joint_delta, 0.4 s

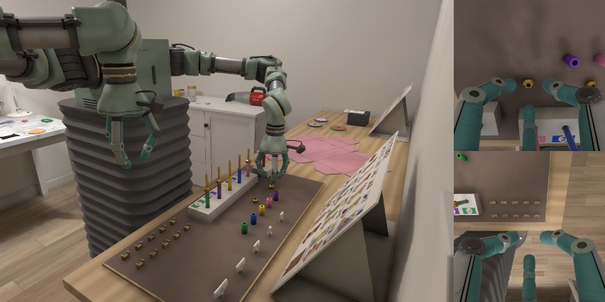R joints 112 62 -100 125 -113 112 -34, 387 -294 1059, 1 0 -100, -50 -87 0, 35, tips 0 -26 146, 22 13 146, -23 13 146. L joints 86 34 -105 98 -121 86 -20, 501 169 857, 0 0 -100, 50 -87 1, 42, tips 0 29 147, 25 -15 147, -25 -15 146. Torso joints 388. Base. Camera 846 -640 1274, -51 78 -35, 84 54 0

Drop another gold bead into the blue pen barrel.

R500500500500500500500499t500500500i500500500m500500500 L464495494481482471508485t500492500i492505499m506503500
